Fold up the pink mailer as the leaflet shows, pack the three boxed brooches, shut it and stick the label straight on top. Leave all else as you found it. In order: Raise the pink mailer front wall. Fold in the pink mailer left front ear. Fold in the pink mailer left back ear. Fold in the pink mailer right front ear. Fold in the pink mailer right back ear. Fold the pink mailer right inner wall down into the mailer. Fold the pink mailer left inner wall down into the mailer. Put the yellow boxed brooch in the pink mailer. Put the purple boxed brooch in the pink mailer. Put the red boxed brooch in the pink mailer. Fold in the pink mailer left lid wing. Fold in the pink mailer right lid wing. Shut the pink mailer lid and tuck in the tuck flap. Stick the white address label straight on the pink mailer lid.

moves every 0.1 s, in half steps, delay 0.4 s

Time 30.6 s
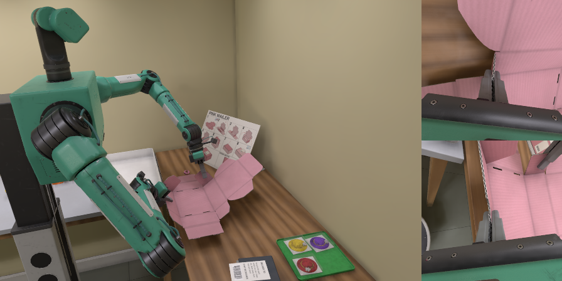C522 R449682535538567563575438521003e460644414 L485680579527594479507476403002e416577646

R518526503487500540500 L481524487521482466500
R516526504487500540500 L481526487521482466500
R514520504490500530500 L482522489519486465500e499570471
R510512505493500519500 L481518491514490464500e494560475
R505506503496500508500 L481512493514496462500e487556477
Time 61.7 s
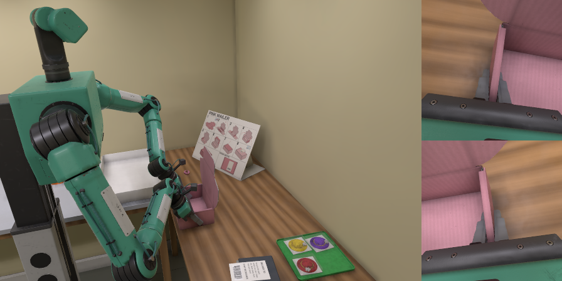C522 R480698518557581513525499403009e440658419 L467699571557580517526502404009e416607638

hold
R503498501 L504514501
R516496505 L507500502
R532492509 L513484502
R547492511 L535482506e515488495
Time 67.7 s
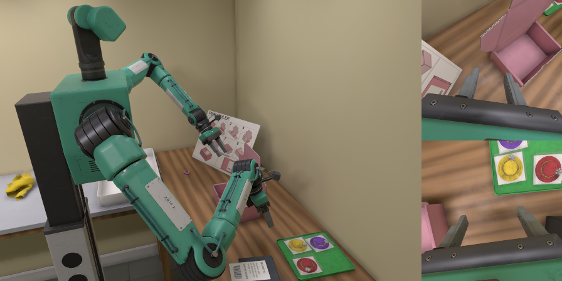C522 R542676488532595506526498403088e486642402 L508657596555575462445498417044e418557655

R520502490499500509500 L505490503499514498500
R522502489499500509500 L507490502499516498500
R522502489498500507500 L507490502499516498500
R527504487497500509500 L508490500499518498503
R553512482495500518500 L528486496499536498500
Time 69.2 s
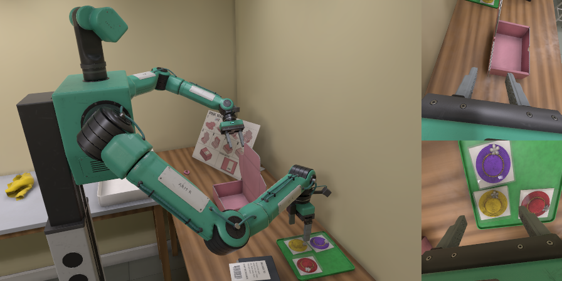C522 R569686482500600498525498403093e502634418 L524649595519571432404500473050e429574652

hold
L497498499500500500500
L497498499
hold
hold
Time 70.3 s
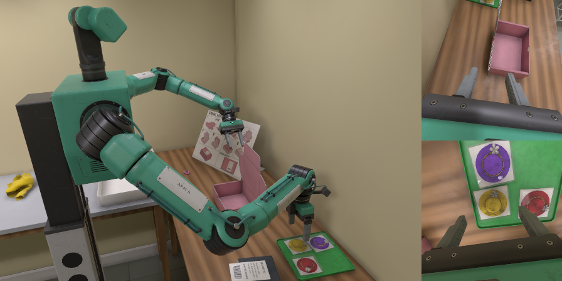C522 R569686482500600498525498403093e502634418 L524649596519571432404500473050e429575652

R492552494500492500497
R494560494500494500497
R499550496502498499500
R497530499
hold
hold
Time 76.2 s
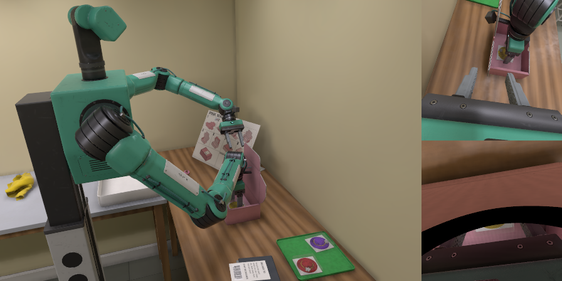C522 R518699549500600499527499404090e490644460 L524649596519571432404500473050e430574651

R501396491
R509402468
R519434427
R530466394e523496411
R534488381
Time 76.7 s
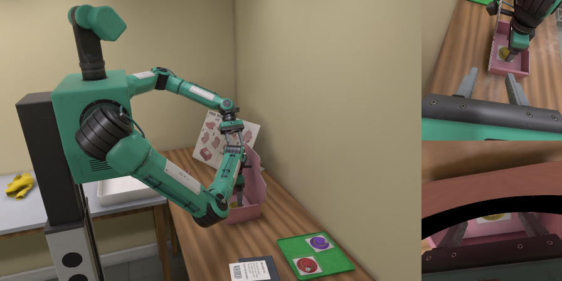C522 R518690549500600499527499404090e492643460 L524649596519571432404500473050e430574651

R536498378
R534500379
R535500383500498500500
R539500383
R554502389
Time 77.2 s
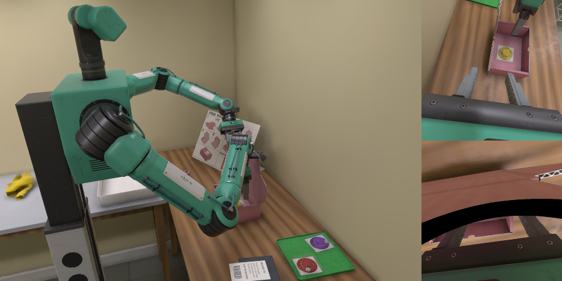C522 R524674529500600499527499404090e497641442 L524649595519571432404500473050e430574651

R574504406
R594506431498498501500
R610508458
R618510474
R620512482e546462540
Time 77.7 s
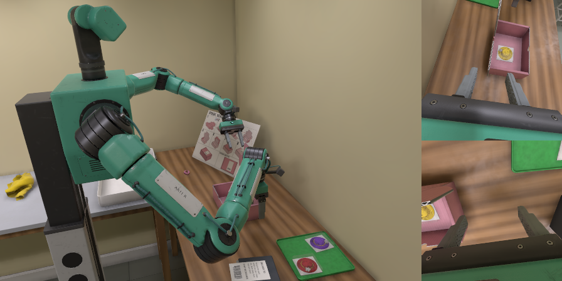C522 R536674497501600500528499404090e496638415 L524649596519571432404500473050e430574652

R620512482499498498503
R615514486
R600522490
R577536497
R546534500
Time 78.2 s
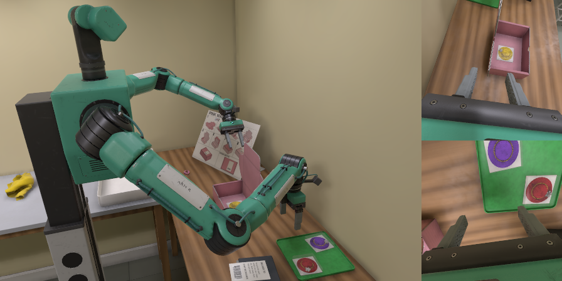C522 R569678485500600499529499404090e507627419 L524649596519571432404500473050e429574652

R517516501499498498500
hold
hold
hold
R497500499
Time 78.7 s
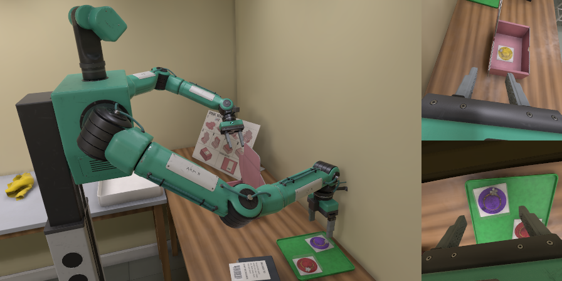C522 R590685483499600499529499404093e512622431 L524649596519571432404500473050e429574652

hold
R497500499
hold
hold
R497498499
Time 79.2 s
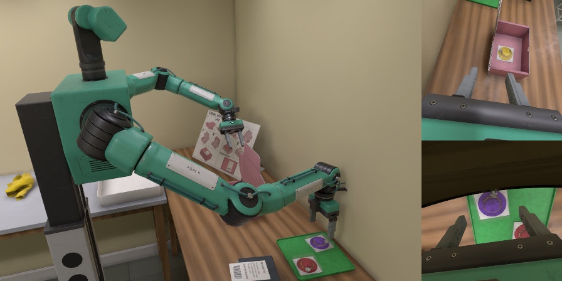C522 R590686483500600499530499405093e513622432 L524649596519571432404500473050e429574652

hold
R497502499502500499497
R494526495502500499497
R491550492502498499496
R492558494
R497550497
R497528499
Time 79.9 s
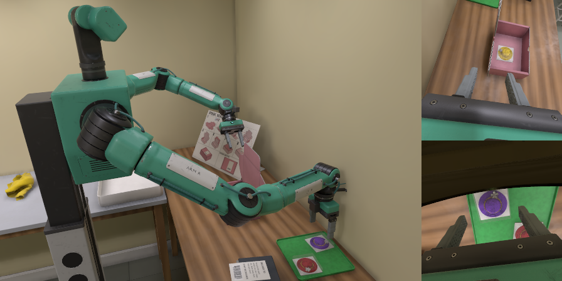C522 R590687483500600499530499405090e512622432 L524649596519571432404500473050e429574652

R497508499
hold
R497498497500500500497
R497498497500500500497
R499498498500500500497
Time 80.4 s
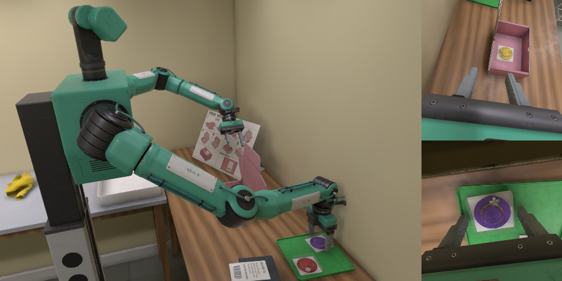C522 R589699483500600500531500405088e510625435 L524649596519571432404500473050e429574652

R499498498500500500497
R497496499500500500497
R497496499500500500497
R497498499500500500497
R497498499500500500497
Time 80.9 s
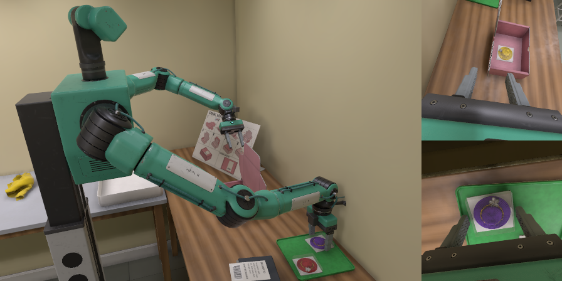C522 R589699483500600500531500405082e510625435 L524649596519571432404500473050e429574652

R497498499500500500497
R497498499500500500497
R497498499500500500497
hold
R497498497502500499497
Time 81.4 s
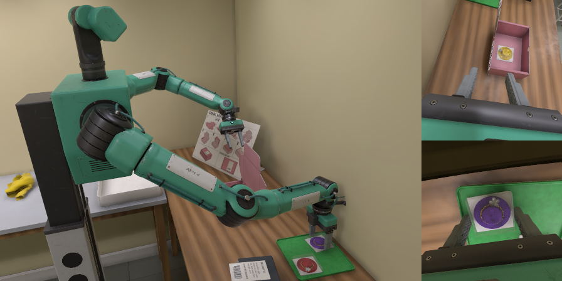C522 R589699483500600499531499405074e510625436 L524649596519571432404500473050e429574652

R497498497502500499497
R497498497500500500497
R497498499500500500497
R499498498500500500497
R499498498500500500497
R497498499500500500497
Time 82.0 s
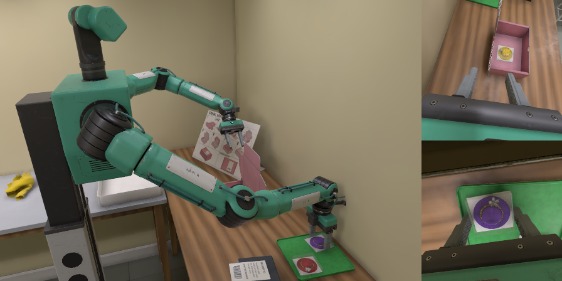C522 R589699483500600500531500405074e510625435 L524649596519571432404500473050e429574652

R497498499500500500497
R497498499500500500497
R495482497500500500497
R491454499502500499497
R475430499502500499497e500494458
R446420502500502500497e493500444
R416432507500502500497
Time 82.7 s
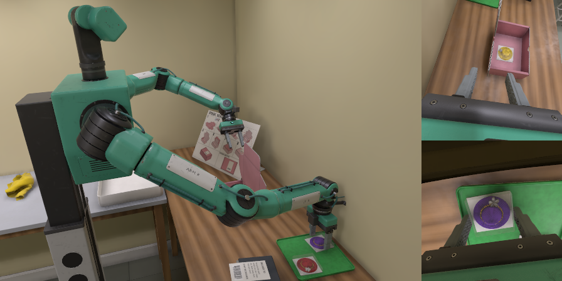C522 R589699483500600499531499405074e510625436 L524649596519571432404500473050e429574652

R390454511500502500497
R375470515501504502500
R369476517501504502500
R369478524501504502500
R374478533
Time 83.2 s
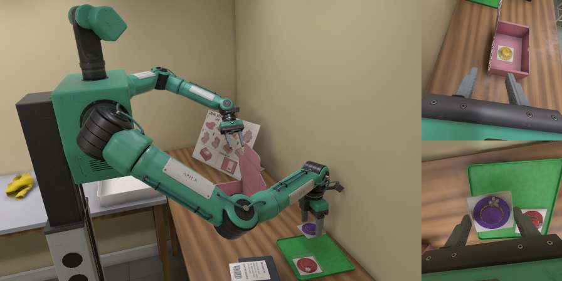C522 R575681484501600500530499405074e506628418 L524649595519571432404500473050e429574652

R388482558501502502500e483524520
R409488586501502502500
R433492609
R449496620
R459498626500500500497
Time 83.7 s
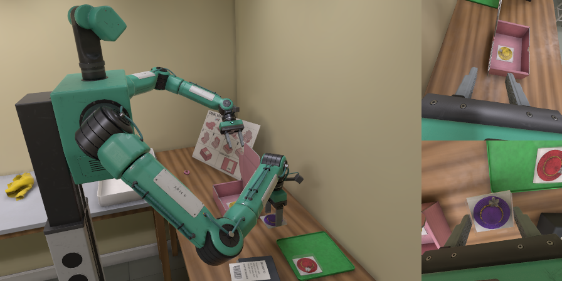C522 R545675490501600500527500404074e497636411 L524649595519571432404500473050e430574652

R459498626500500500497
R460500623502500499497
R462500621502500499497e496490610
R467520598e492492588
R479552561
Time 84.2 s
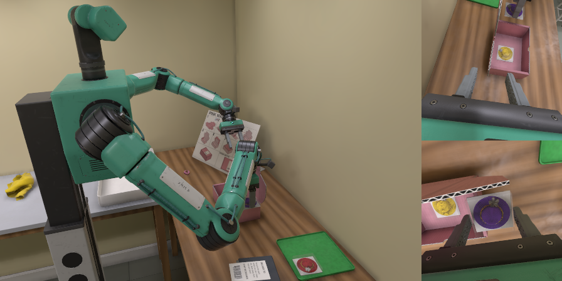C522 R526674523500600499526499403074e497641440 L524649596519571432404500473050e430574651

R489574526502500499497
R495576506502500499497
R499562496502500499497
R499542496502500499497
R499522498502500499497
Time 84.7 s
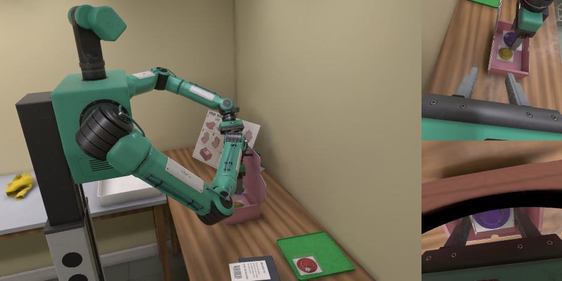C522 R518680548500600499526499403074e494640459 L524649596519570432404500473050e430574651

R497508499500500500497
hold
hold
hold
R499498496502500499517
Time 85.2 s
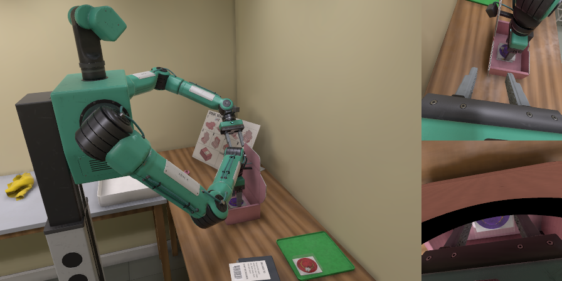C522 R518695549500600500526500403074e490644460 L524649596519571432404500473050e430574651

hold
R499500498500500500500
R499498498
R499478498
R499444498
R502416487e525480494
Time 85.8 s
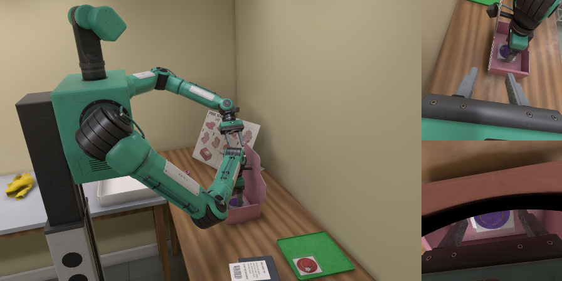C522 R518695549500600500526500403091e490644459 L524649596519571432404500473050e430574651

R507404469e531478480
R516422436500502500500e528486454
R528458401
R535488376500502500500
R537498369
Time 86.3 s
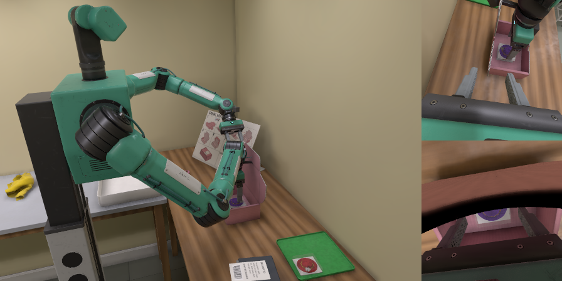C522 R518684548500600500526500403091e493642459 L524649596519571432404500473050e430574651

R538500371499504503500
R536500374
R539502375
R546502377500502500500
R556504382500504500500e496472411
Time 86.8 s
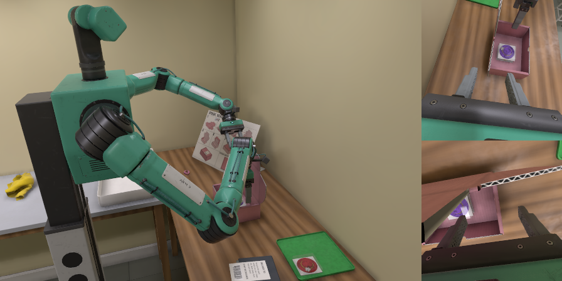C522 R526674522501600500525500403091e497641436 L524649595519571432404500473050e430574651

R566508388500504500500
R576510393500504500500
R581514397500504500500
R583514403497504499500
R582516408497504499500
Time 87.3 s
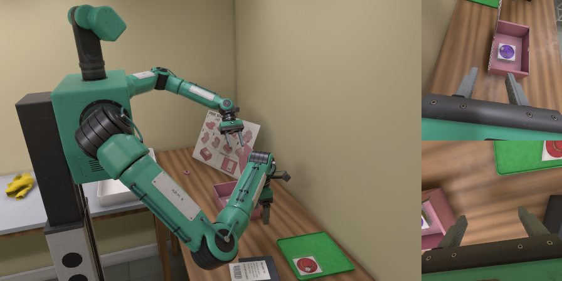C522 R539675489500600500522500402091e494637408 L524649596519571432404500473050e430574652

R576524428499504498500
R568540462
R547538490500502500500
R519518500
R501502502
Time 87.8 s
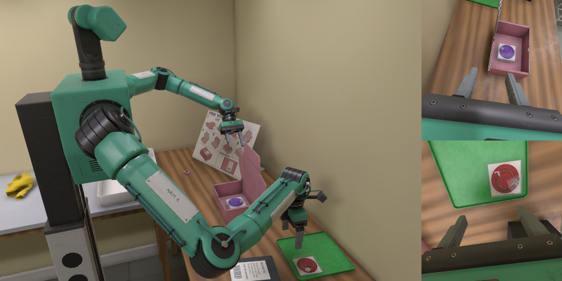C522 R561679461500600500519500402091e495630396 L524649595519571432404500473050e430574652

hold
R496498501499500498500
hold
hold
hold
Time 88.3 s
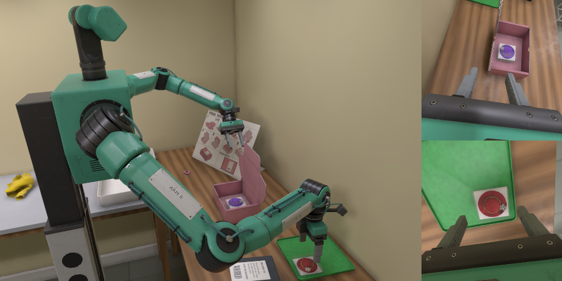C522 R572686456500600500517500401091e497629399 L524649596519571432404500473050e430574652

hold
R497496499
hold
hold
hold
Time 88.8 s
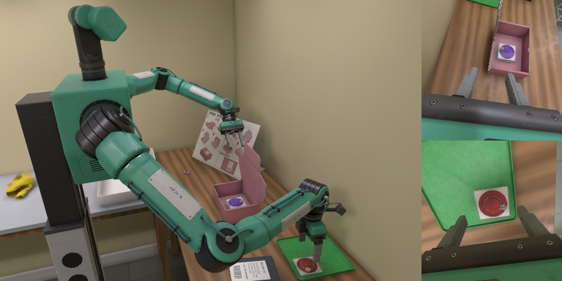C522 R571686457500600500517500401091e497629399 L524649595519571432404500473050e430574652

R497526497500502500497
R494554494
R492564496
R497552497
R497528499
R497508499
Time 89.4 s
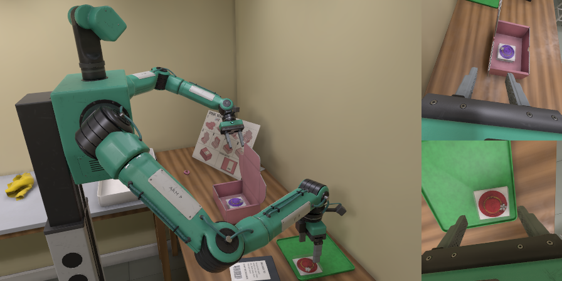C522 R571687456500600500516500401088e497630400 L524649595519571432404500473050e430574652

hold
R497498499500500500497
R497498499500500500497
R498498501502500499497
R499498498502500499497
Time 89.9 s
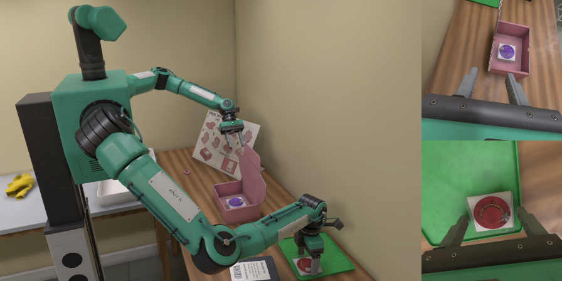C522 R571699456500600500516500401088e495633402 L524649595519571432404500473050e430574652

R499498498500500500497
R497498499500500500497
R498498501500500500497
R497498499500502500497
R497498499500500500497
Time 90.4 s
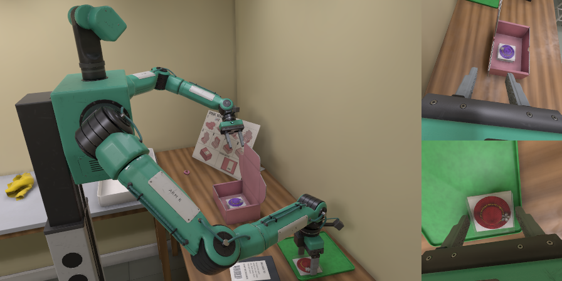C522 R571699456500600500516500401080e495633402 L524649595519571432404500473050e430574652

R497498499500500500497
R499498498500500500497
hold
R498498501500500500497
R498498501500500500497
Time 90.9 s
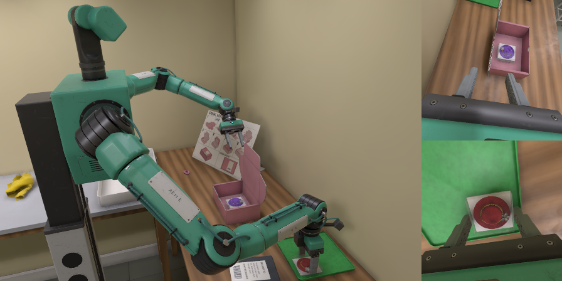C522 R571699456500600500516500401074e495633402 L524649595519571432404500473050e430574652

R497498499500500500497
R497498499500500500497
R497498499500500500497
R497494499500500500497
R496470499500500500497
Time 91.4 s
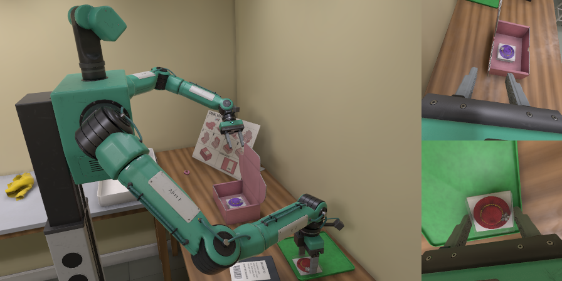C522 R571699456500600500516500401074e495633402 L524649595519571432404500473050e430574652

R490444501500500500497e507482483
R473426513500500500497
R454420529500498500497
R435438555500494500497
R421462577500494500497
R414474587500492500497
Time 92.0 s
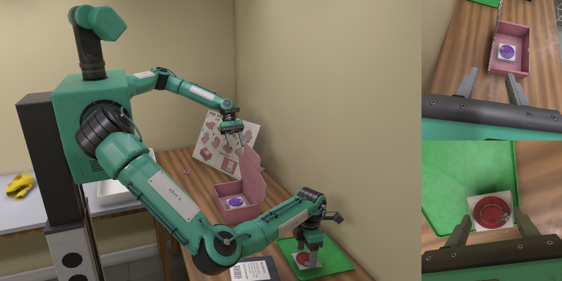C522 R569691456500600500516500401074e496632400 L524649595519571432404500473050e430574652

R416476589500492500500
R419478592501494502500
R423480597503494501500
R434484604e512518574
R446488609500496500500
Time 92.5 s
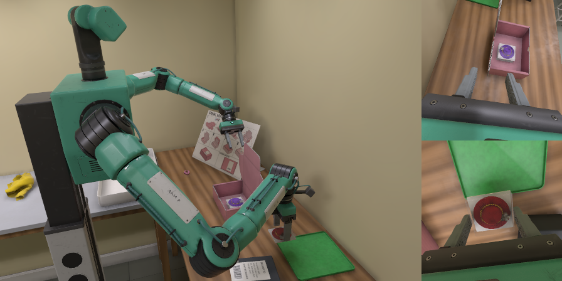C522 R550678475501600500521499402074e494633400 L524649595519571432404500473050e430574652

R455494612
R459498617
R463498616
R463498616
R463498616
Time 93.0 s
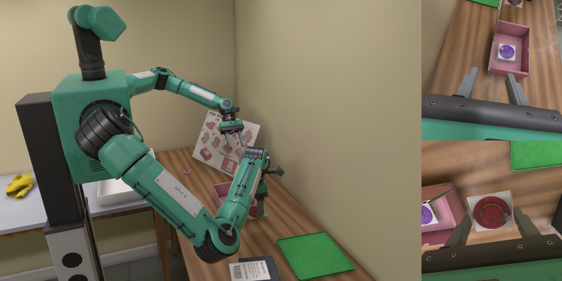C522 R532674503500600500526500403074e496639417 L524649595519571432404500473050e430574651

R463500612
R469520595502500499497e492492584
R478540570501500497497
R488556535501500497497
R494562508502500499497
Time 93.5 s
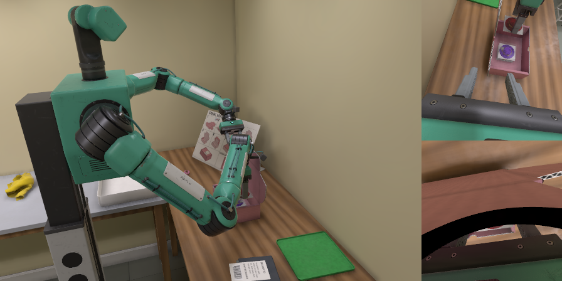C522 R522674536500600499526499403074e496641446 L524649596519571432404500473050e430574652

R499550496502500499497
R499532496502498499497
R499514496500498500497
R499502496500500500497
hold
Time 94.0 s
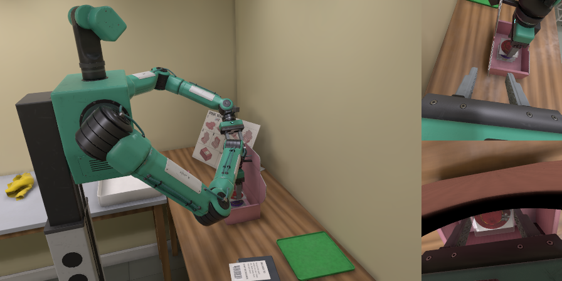C522 R518687549500600500525499403074e493642460 L524649596519571432404500473050e430574651

hold
R499500498500500500516
hold
hold
hold
R499490496
